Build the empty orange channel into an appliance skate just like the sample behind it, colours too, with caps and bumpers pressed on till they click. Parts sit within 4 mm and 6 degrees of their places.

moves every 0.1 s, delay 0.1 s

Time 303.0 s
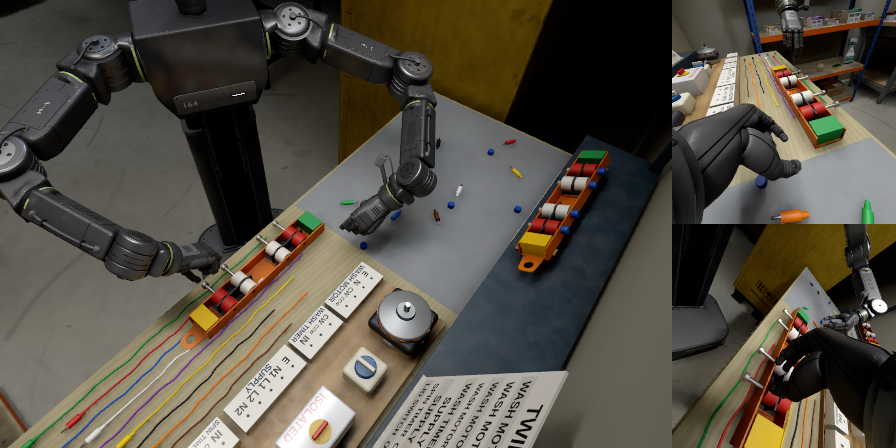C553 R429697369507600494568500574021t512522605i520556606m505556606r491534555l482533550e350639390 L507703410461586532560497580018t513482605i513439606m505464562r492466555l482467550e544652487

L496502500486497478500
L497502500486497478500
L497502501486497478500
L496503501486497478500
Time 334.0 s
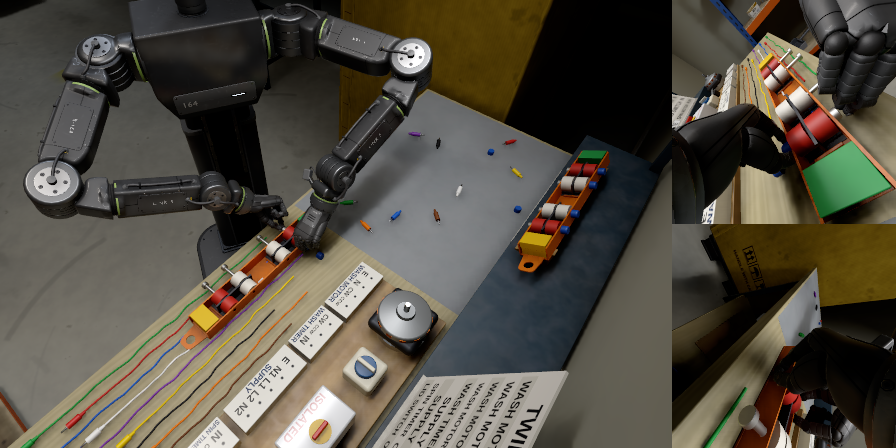C553 R464713413545582464563500578000t512535603i515544606m505537557r491535551l482534546e364654389 L482713399501600499560500580004t514472604i513448605m506462553r491464547l481465543e540635467

hold
R498499502 L499499501t502485495i502515495
R495499504 L498499502t500495499i500505499
R491500508 Lt500501500i500499500
R489500510 L498499502t500501500i500499500
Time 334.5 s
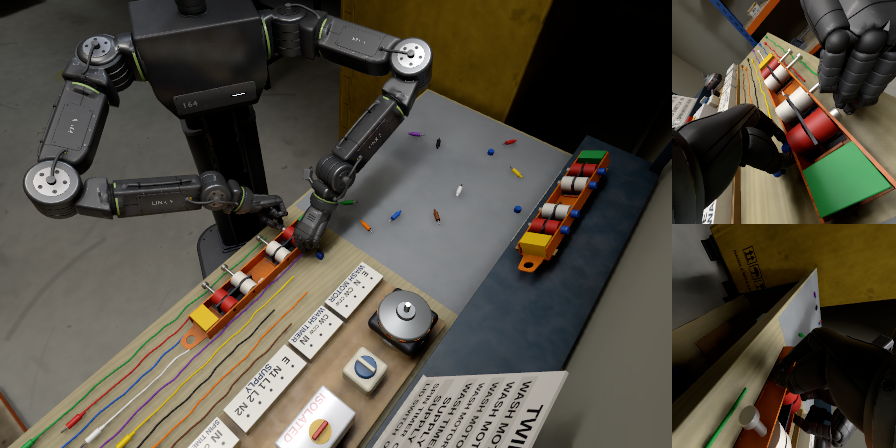C553 R464713413545582464563500578000t512535603i515544606m505537557r491535551l482534546e363655390 L482713399501600499560500580005t513473605i513448606m506462553r491464547l481465543e540635467

R491499508 L498499502t500502500i500498500
Lt501502500i500498500
Lt501506500i500495500m500500501r500501501l500500501
R498500502 Lt501507499i500495499m500501505
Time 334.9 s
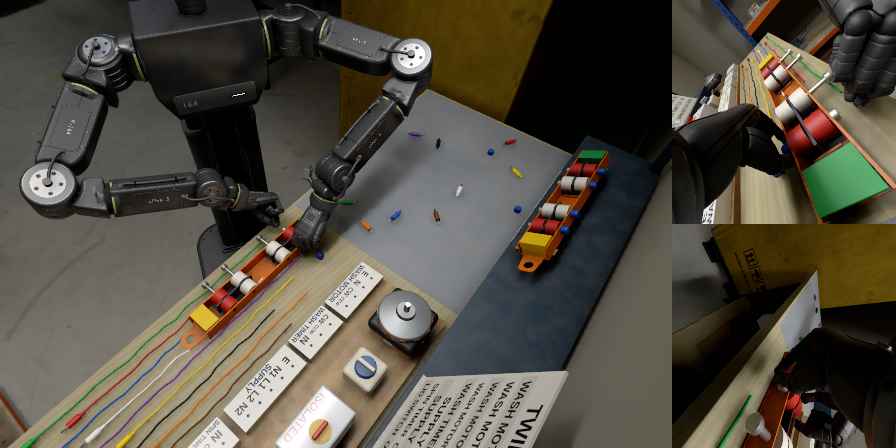C553 R461713415545582464563500578000t512535603i515544606m505537557r491535551l482534546e361656390 L481713399501600499560500580009t513475605i513445606m506462553r491464547l481465543e540635467

Li499495499m500500505r500500504l500501503
Lt500505500i499498500m500500505r500501504l501502505
Lt500502500i499501500m499500506r500501507l501502506
Lt501495500i501504500m500501504
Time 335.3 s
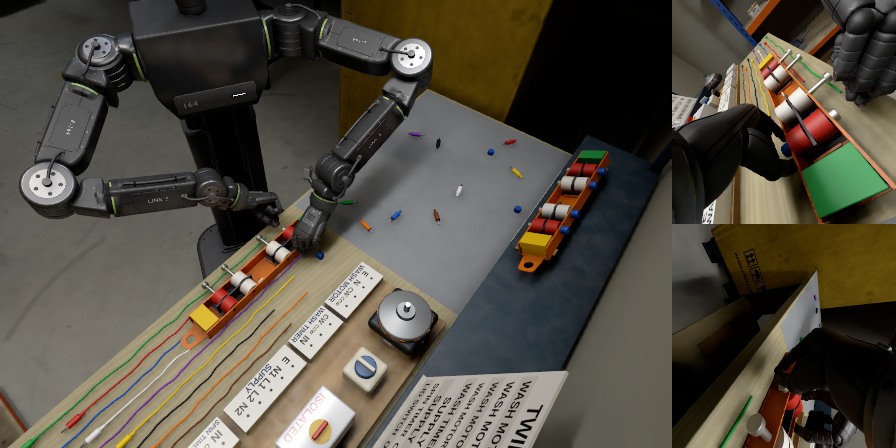C553 R461713416545582464563500578000t512535603i515544606m505537557r491535551l482534546e361656390 L481713399501600499560500580017t512481604i512440605m506463559r491465551l482467547e540635467

Lt502486498i502511498m500501500r500500501l501500500
Lt502480495i502517495m500500497r500500498l501500498
R498495502 L499495501t502486496i502513496m500500498r500500498
R495487504 L498487501t501497499i500503499m500500501r501500500l500500501
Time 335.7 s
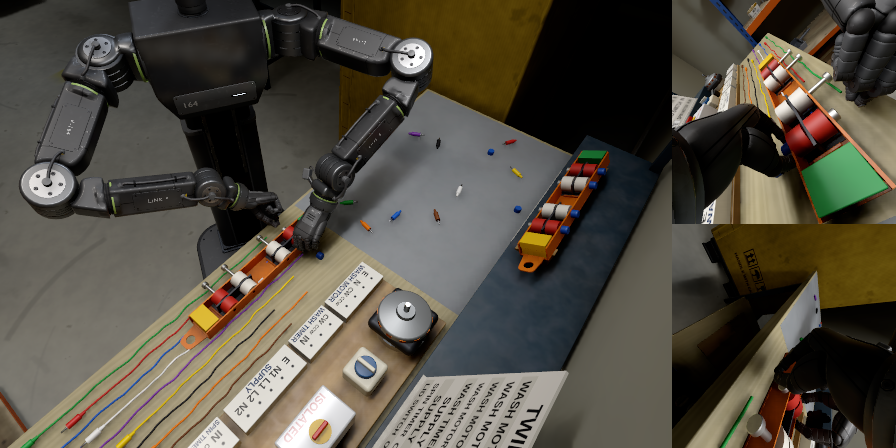C553 R461713416544582464563500578000t512535603i515544606m505537557r491535551l482534546e360656390 L481713399501600499560500580004t512472603i513447604m505464559r491466553l482467548e540635467

R487483502 L500479501t500506501i499496501r500500502
R476483497 L501472500500501500500t500509501i499494501m500500502l500500502e501480503
R467490488 L509477495500503500500t500510502m500500502r500500502
R462501479500501500500 L521487487501507500500t500506501
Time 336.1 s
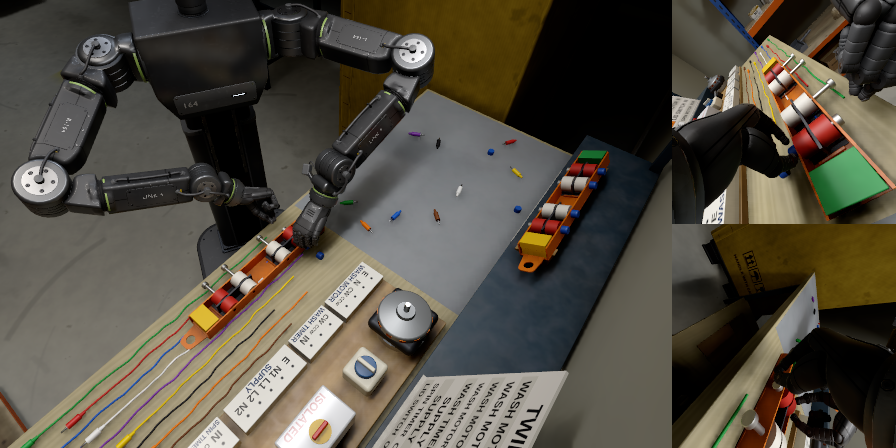C553 R457709415545582464563500578000t512535603i515544606m505537557r491535551l482534546e354651390 L482707399501600499560500580012t512478604i513443605m506464561r492466554l482468549e541630468

R469510475 L526499484501508500500t500502500
R484516478 L522509486500507500500
R497514485 L513512492
R502509493500500500500
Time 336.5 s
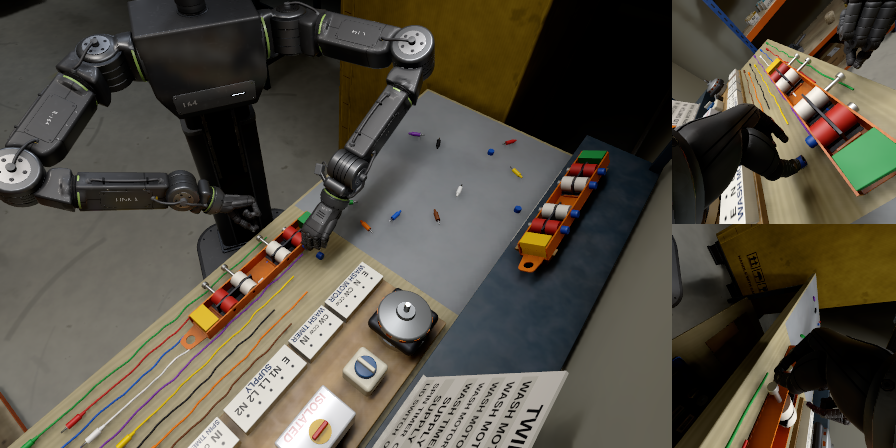C553 R448712408544582464563500577000t512535603i515544606m505537557r491535551l482534546e348647391 L489707395500600500566500575016t512481604i513441605m506464562r492466555l482468550e540630468

L502504500
R500501500 L500501501
L499500501500500500500
hold
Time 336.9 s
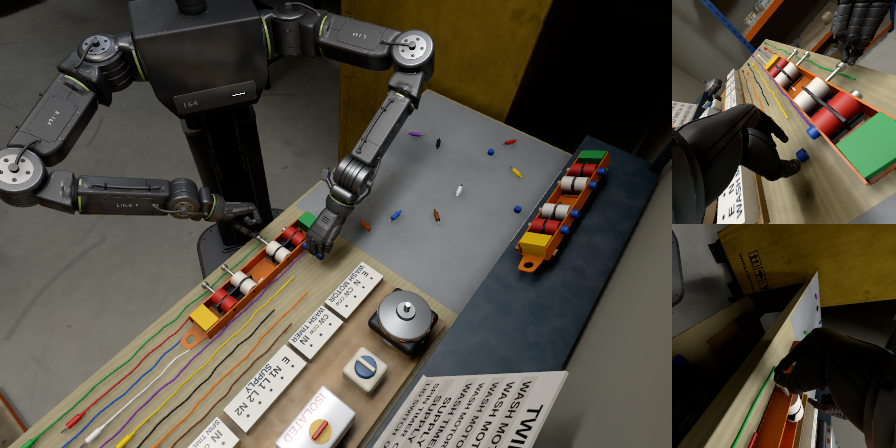C553 R449713407545582464563500577000t512535603i515544606m505537557r491535551l482534546e349647391 L490708394500600500567500574016t512481604i513441605m506464562r492466555l482468550e540631467

hold
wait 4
L500500502
hold
hold
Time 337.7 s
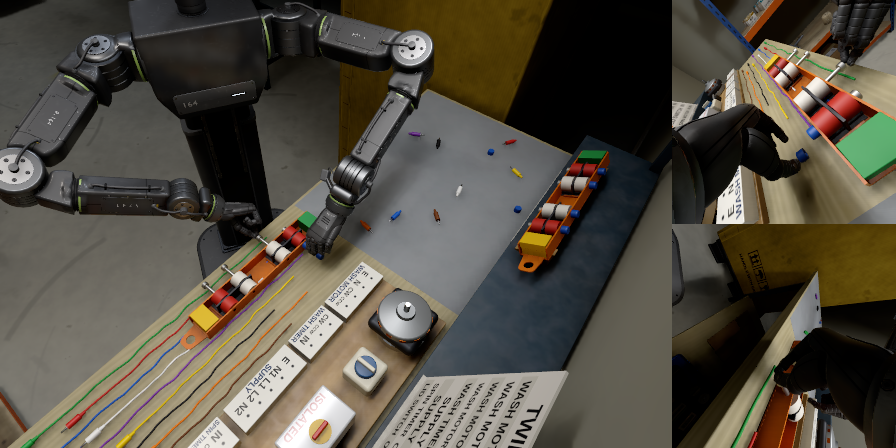C553 R449713407545582464563500577000t512535603i515544606m505537557r491535551l482534546e349647391 L490709394500600500567500574016t512481604i513441605m506464562r492466555l482468550e540631467

hold
L499499501
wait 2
L499505500500498500500
L499512500500496500500
L499517500
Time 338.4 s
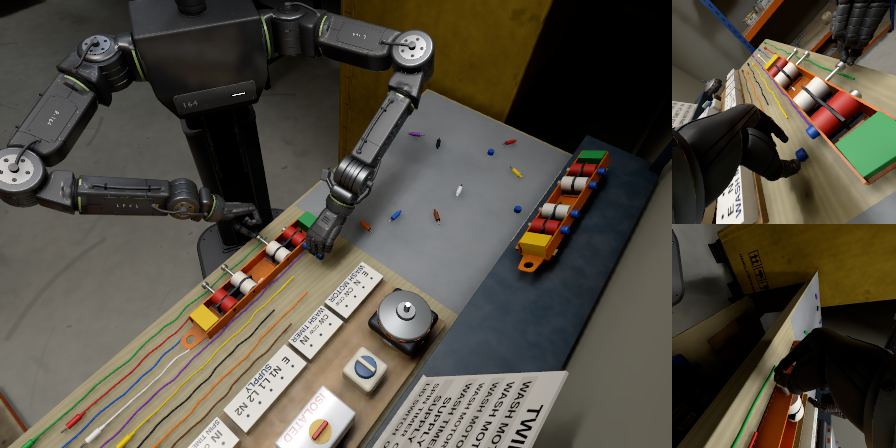C553 R449713407545582464563500577000t512535603i515544606m505537557r491535551l482534546e349647391 L490709394500600500566500575016t512481604i513441605m506464562r492466555l482468550e540631467

L499519500500497500500t500498500i500502500
L499517501t500495500i500504500
L499515501i500504500
L499509501t500496500i500504500
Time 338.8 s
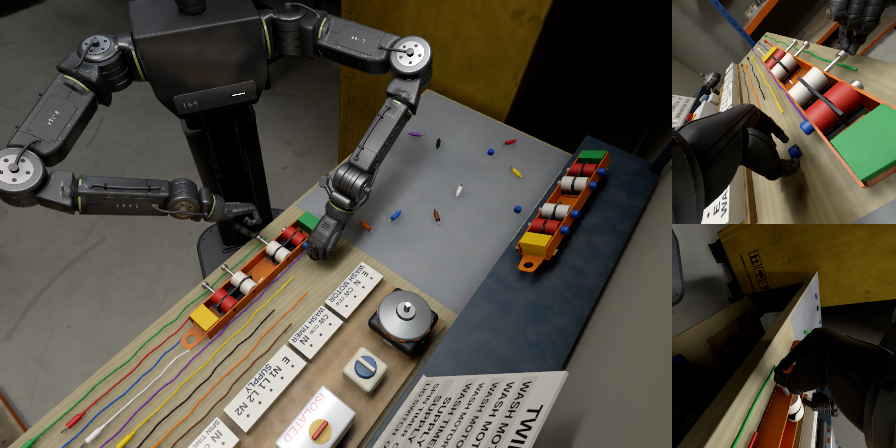C553 R449713407545582464563500577000t512535603i515544606m505537557r491535551l482534546e349647391 L490715394500600500564500577012t513478604i513443605m506464562r492466555l482468550e539634465

L499505501500500500500t500497500i500504500
Lt500497500i500504500
Lt500497500i500505500
Lt500501500i500502500
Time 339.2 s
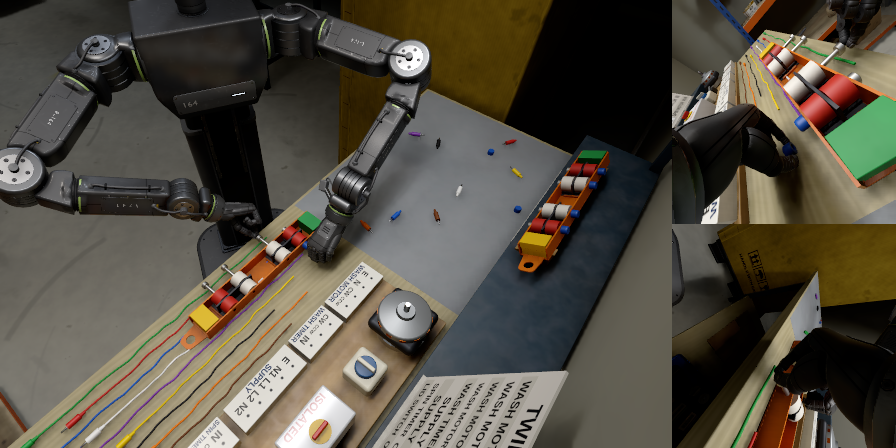C553 R449713407545582464563500577000t512535603i515544606m505537557r491535551l482534546e349647391 L490717394500600500564500577007t513475604i513447605m506464562r492466555l482468550e539635465

Lt500495499i501506498m500500499
Lt501490497i502510496m500500497r500500497l500500498
Lt501485495i502512495l501500498
Lm500500497
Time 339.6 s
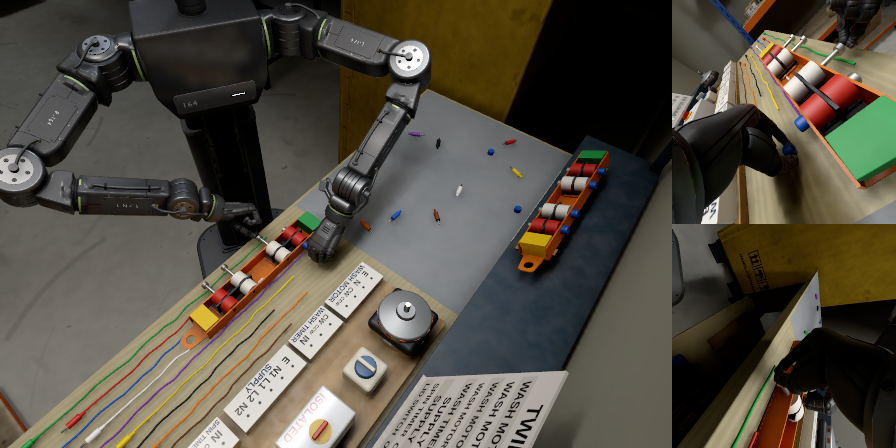C553 R449713407545582464563500577000t512535603i515544606m505537557r491535551l482534546e349647391 L490717394500600500564500577005t513475604i513450605m506464561r492466554l482468549e539635465

Lt502485496i502512496m500500497r500500498l501500498
L499497501t502487496i502513496r500500498
L498489500m500500497r500500498l500500498
Re501498499 L495478499t501490497i502511496r500500498l500500498e500487500
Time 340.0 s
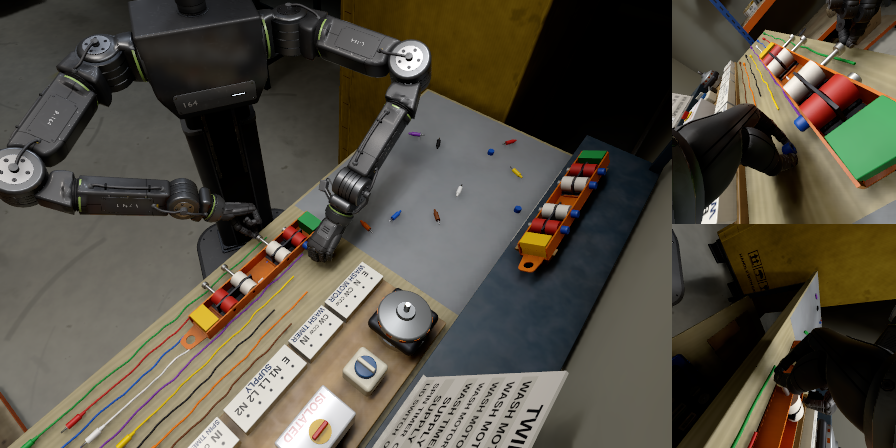C553 R449713407545582464563500577000t512535603i515544606m505537557r491535551l482534546e349647391 L490717394500600500564500577004t513473604i513449605m506464557r492466551l483468546e539634465

L485467495500499500500t500493498i501508497m500500497r500500498e496481493
L473460489500498500500r500500498l500499498
L459462484m500500498
L453471481500497500500t501491497i501509497m500499498r499499498
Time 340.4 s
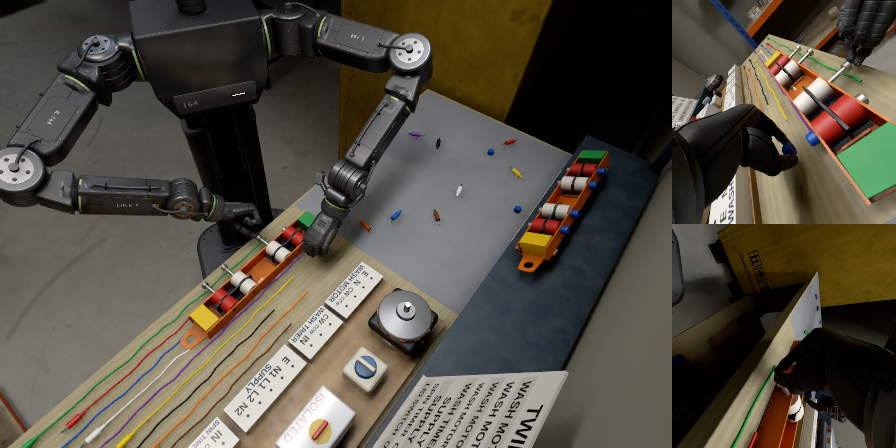C553 R449713407545582464563500577000t512535603i515544606m505537557r491535551l482534546e349647391 L485707392500600500563500578005t512474604i513449605m506464554r492466549l482467544e537628462

Rt501503499 L461489485t502490497i502510497l500499499
L475505491
L488511497r500499499
Rt500503499 Lt501490497i501510497l500499500
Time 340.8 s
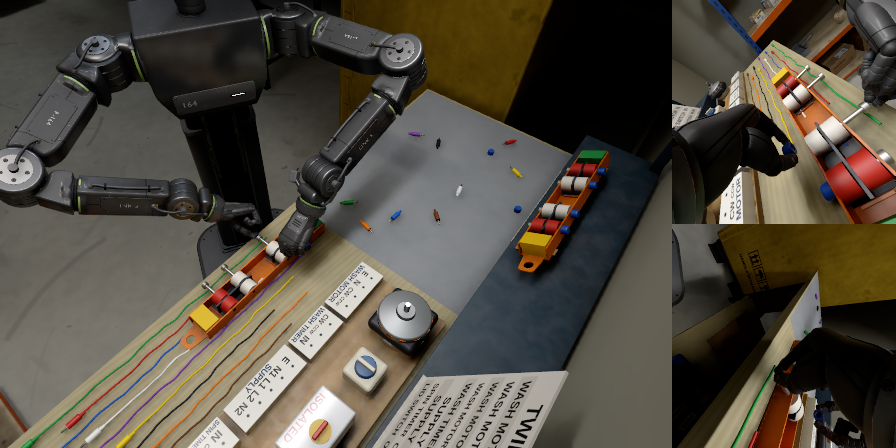C553 R449713407545582464563500577000t512535603i515544606m505537557r491535551l482534546e349647391 L474704387500600501561499579005t513474604i514449605m506463553r491465547l482466543e533628455

hold
Ri501497499
hold
hold
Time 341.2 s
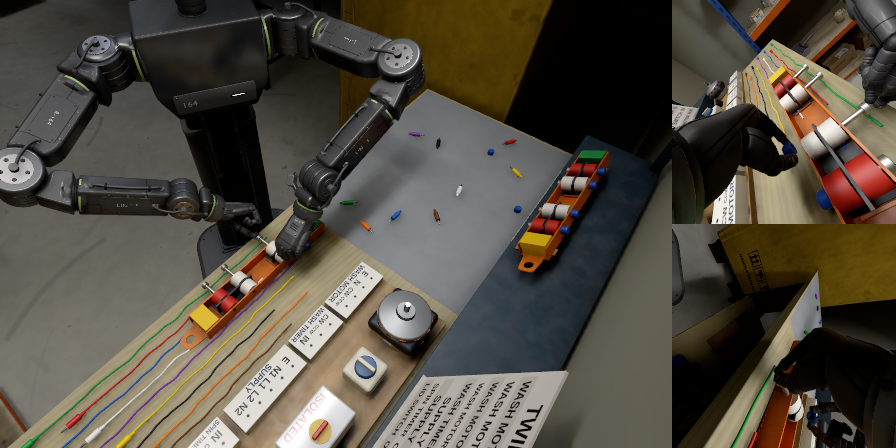C553 R449713407545582464563500577000t512535603i516544606m505537557r491535551l482534546e349647391 L473705387500600500561500579005t513474604i513449605m506463553r492465547l482465543e533628455

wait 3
R499500502 L500506501501501501500
L500513501502502502500
R501500500 L500517501502503503500e496509494
R504500498i500496499 L500517501
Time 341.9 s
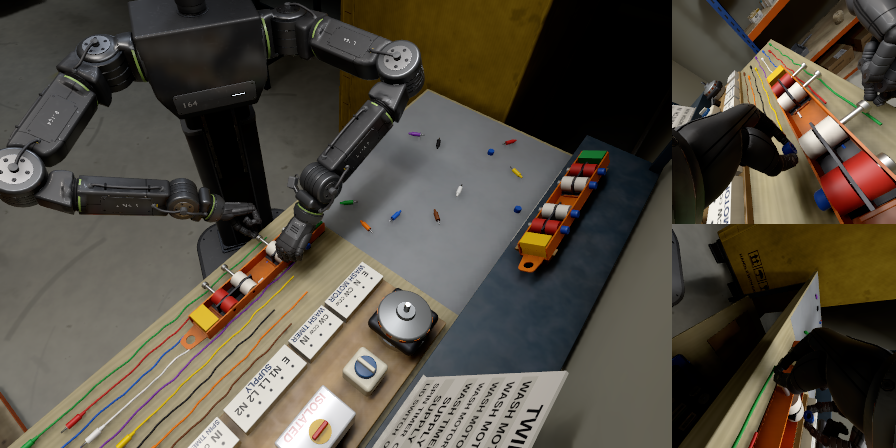C553 R449713407545582464563500577000t512535603i516544606m505537557r491535551l482534546e349647391 L473708387498600502563500578005t513474604i513449605m506463552r492465547l482465543e532630454

R506500496 L500514501
R506500496 L499512502
R506499496
R506499496
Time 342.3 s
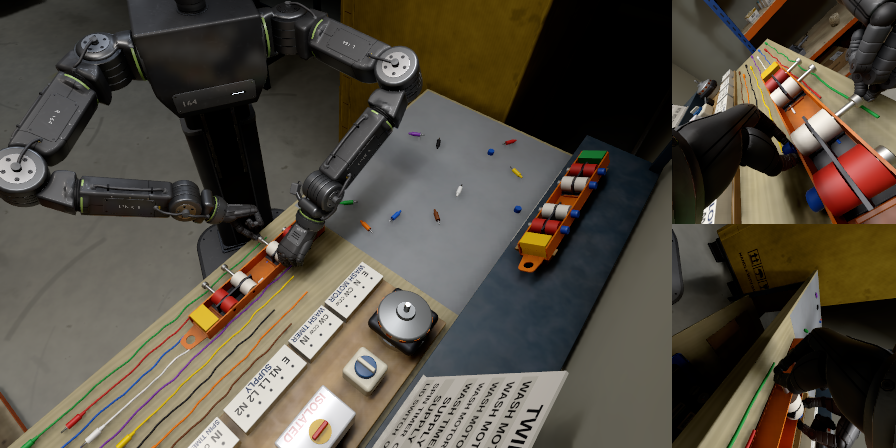C553 R451713405545582464563500577000t512535603i516543606m505537557r491535551l482534546e351646390 L473713387497600503564500577005t513474604i513449605m506463552r492465547l482465543e531632453

R506499496 L499501501
R507500496
R507500496
R507499496
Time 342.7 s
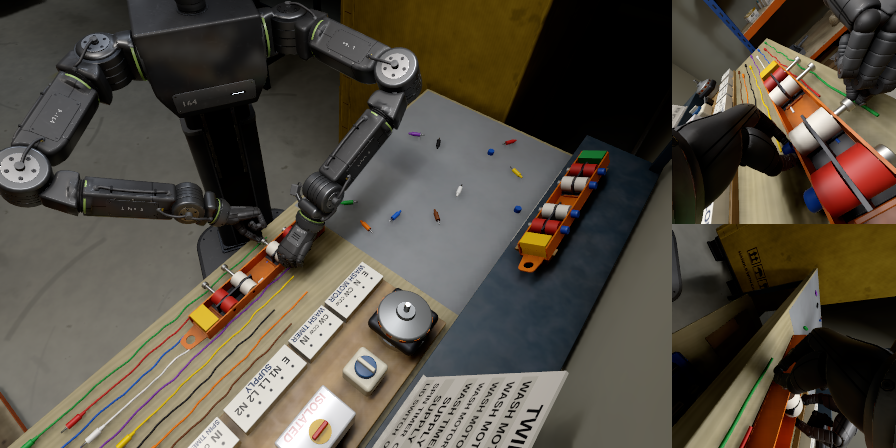C553 R453713404545582464563500577000t512535603i516543606m505537557r491535551l482534546e354645389 L473713387497600502563500577005t513474604i513449605m506463552r492465547l482465543e531632453

R506499496 L499499502
R505499496 L498499503
R505500497
R504499498 L497500503
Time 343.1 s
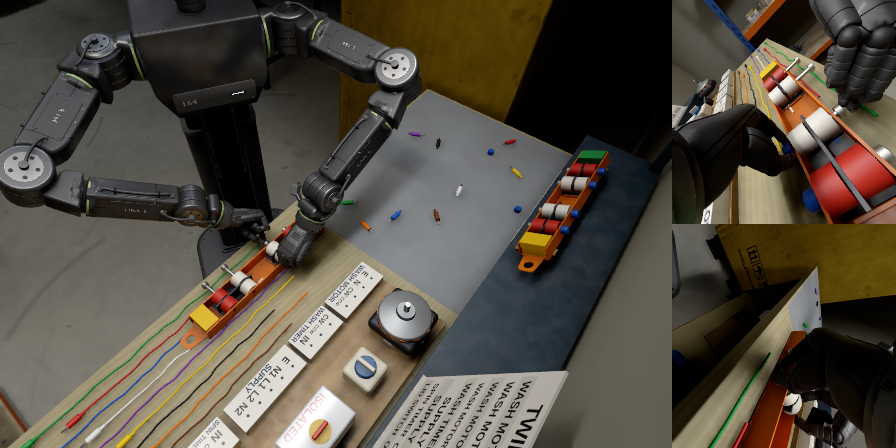C553 R455713402545582464563500577000t512535603i516543606m505537557r491535551l482534546e356644389 L473713387497600503563500577005t513473604i513449605m506463552r492465547l482465543e531632453

R504499498 L497500503
R503499498 L496500503
R503500498i500497499 L496499504t500493498i501508497r500499500
Rt500509496i501491496 Lt502491498i502510497
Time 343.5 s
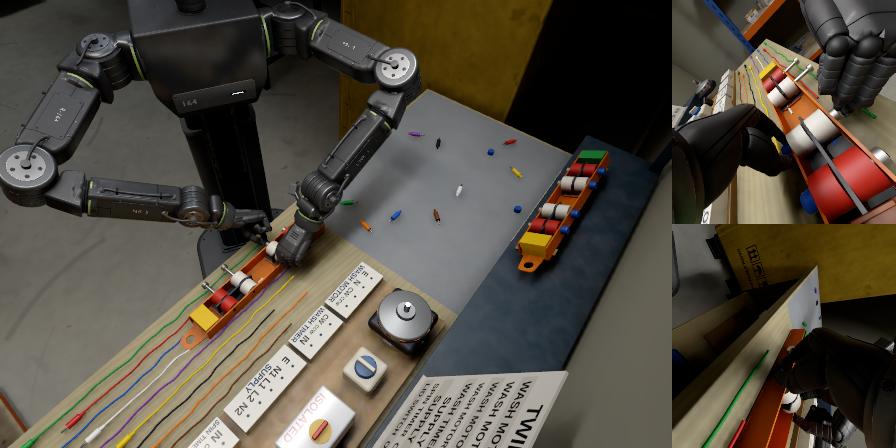C553 R455713401544582464563500577000t514535603i516544606m505537557r491535551l482534546e357643388 L472713388497600502563500577005t512473604i513449605m506463552r492464547l482465543e531633453

R501500500t500516493i502484492m500500499r500500499l500500499 L499500502t502489497i502512496
R499500502t499517492i502483491m500500498r500501498l500501498 L501500500t502487496i502514495
R498500503t499513494i502487493 L502500499t503485495i503516494
R498500503t501516492i505483491m500500498r500501498l500501498 L502500499t503484494i503518493
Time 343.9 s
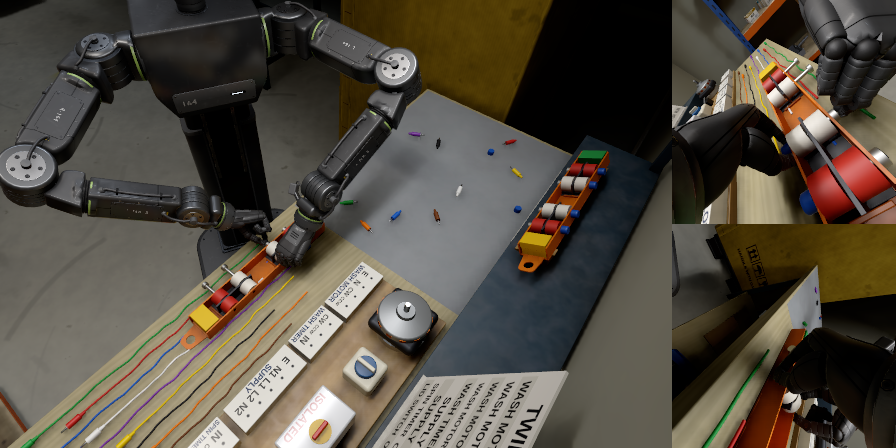C553 R455713401544582464563500577000t513537602i514543605m505537555r491536549l482535544e357643388 L472713388497600502563500577005t513473604i513449605m506463552r492464547l482465543e531633453

Rt502516493m500500498r500501498 Lt502486495i503516494
Rt502516493i504481491m500501498 L501499500t500492498i502510497
Rt503516493 Lt500490497i502512496
Rt504516494 Lt500487496i502514495
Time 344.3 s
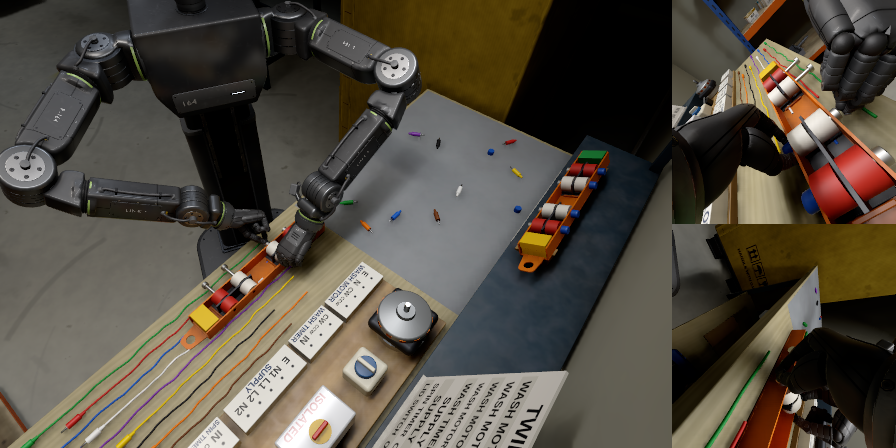C553 R455713402545582464563500577000t510539602i514544605m505538553r492536547l481535543e356644389 L472713387497600503564500577005t514473604i514449605m506463552r492464547l482465543e531633453

Rt504516494i504480491 Lt500485495i502516494
Rt504517494 Lt500483494i503517493
Rt503508497i503487495m500501498r500501498l500501499 Li503518493
Rt503501499i502495498m500500499r500500499
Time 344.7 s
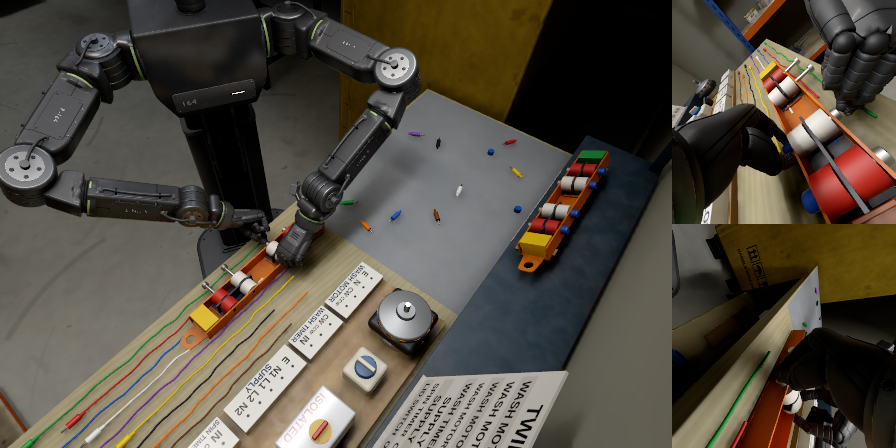C553 R455713402545582464563500577000t510539603i516544606m505538552r492537547l481535543e356644389 L473713387497600502564500577005t514473604i515449605m506463552r492464547l482465543e531633453

Rt502500499m500499501r500499501l501500501
Ri497498499m500499504r500498503l501499502
Rm500499504r500499503l501498503
R500499501r500499502
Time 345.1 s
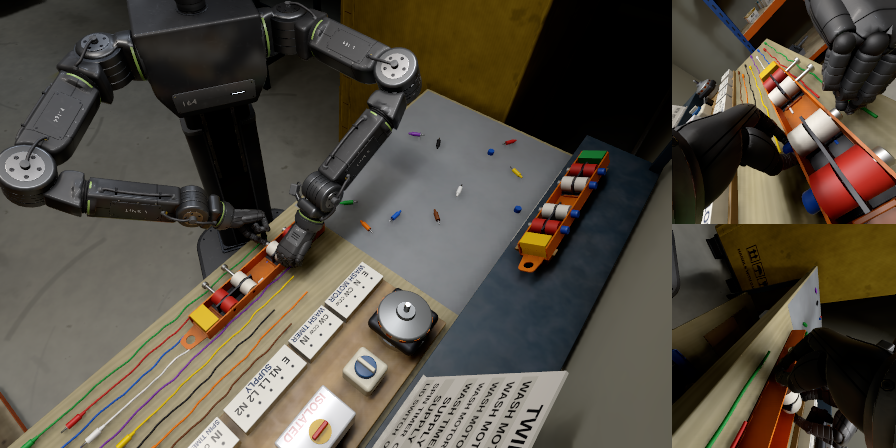C553 R455713402545582464563500577000t510537603i516544606m505537555r492535549l482535544e356644389 L473713387497600503563500577005t514473604i514449605m506463552r492464547l482465543e531633453

Rm500500502r500500502
Rm500500501l500500501
Rt502501499m500500501 L501500500
hold
Ri501497499
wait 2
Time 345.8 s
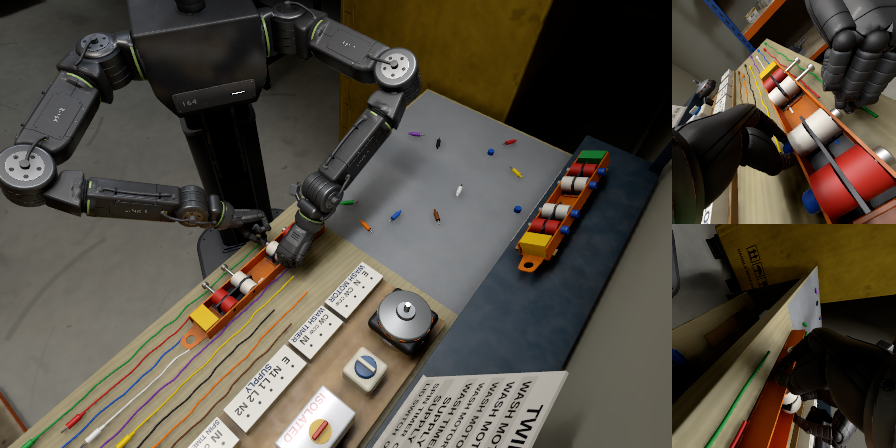C553 R455713402545582464563500577000t510537602i517543605m505537557r492535551l482534546e356644389 L473713387497600502564500577005t514473604i514449605m506463552r492464547l482465543e531633453

R498500503 L500500501t499488496i501513495
R496500505 L498500502t500496499i500504499
R492500508 L498500503t500501500i500499500
R490500510 Lt500501500
R491499509 Lt500502500i500498500
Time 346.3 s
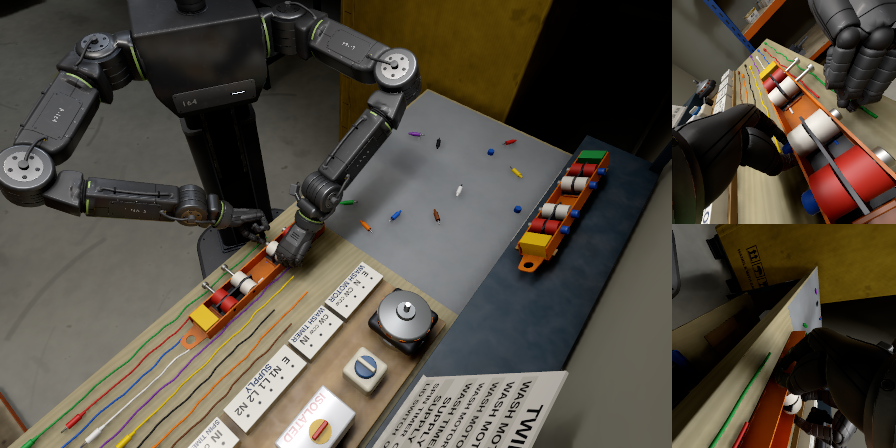C553 R453713403545582464563500577000t510537602i517543605m505537557r492535551l482534546e354645389 L472713387497600502563500577007t514475604i514448605m506463552r492464547l482465543e531633453

R494499506 Lt500502500i500498500
Lt500505500i500495500m500500502r500500501l500500501
Li500494500m500500505r500502503l500502502
Lt499503500i499494500m500502506r500502505l501502503
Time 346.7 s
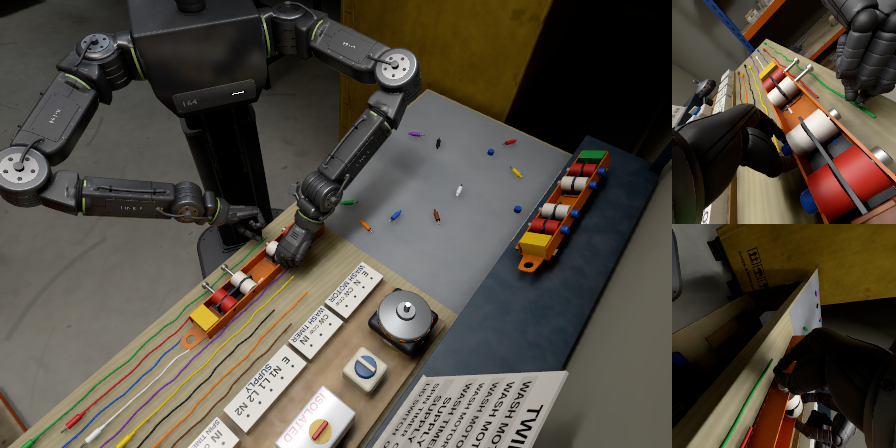C553 R452713404545582464563500577000t510537602i517543605m505537557r492535551l482534546e352646390 L472713388497600502563500577012t514478604i514444605m506463554r492464548l482465544e531633453

L499499501m500501506r500501503l501502503
Lm499500505r500500502l500501505
Li500501500r500500502
Li500502500
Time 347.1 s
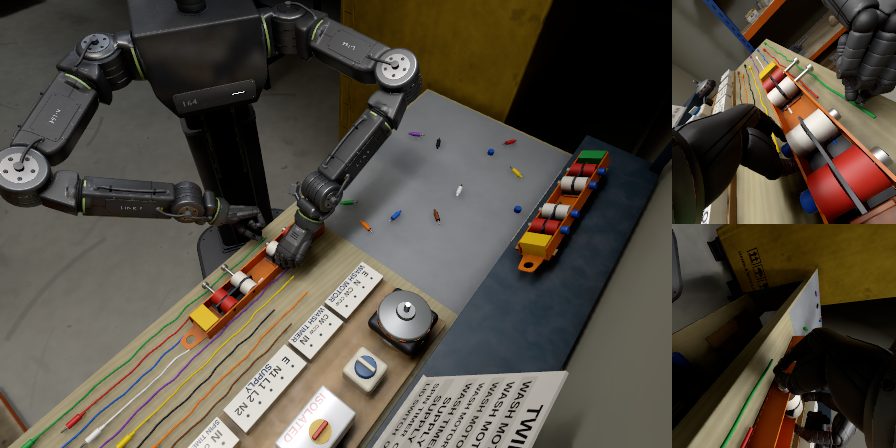C553 R452713404545582464563500577000t510537602i517543605m505537557r492535551l482534546e352646390 L472713388497600502563500577016t513480604i513440605m505464561r492466552l482468548e531633453

R499498502 L500498501t500502500i500499500m500500501r500500502
R497490504 L500489501i500499500r500500502
R494478505 L500480502
R496462504t501501499 L504472503500498499500e503481505
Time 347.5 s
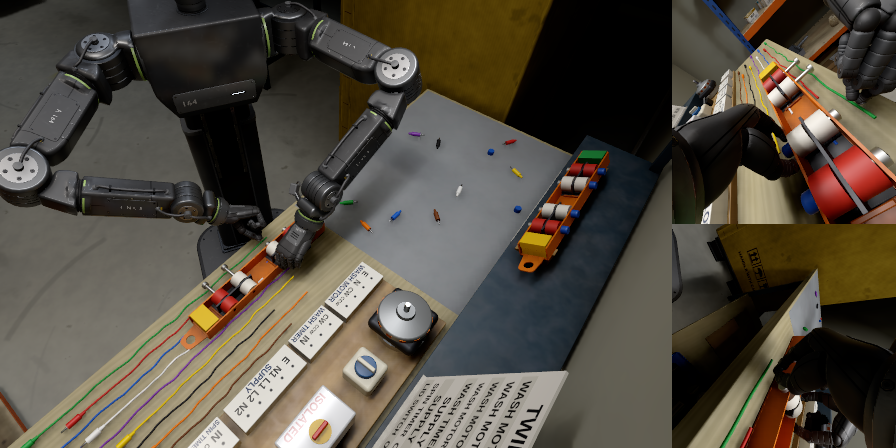C553 R451712405545582464563500577000t510537602i517543605m505537557r492535551l482534546e351644390 L472712388497600502563500577017t513481604i513439605m505464562r492466554l482468550e532631454

R499451502 L512469505500496497500e505478509
R502451500e499464497 L529473509500491493500
R504458499 L546478513500488490500
R503472499 L560485517500485487500
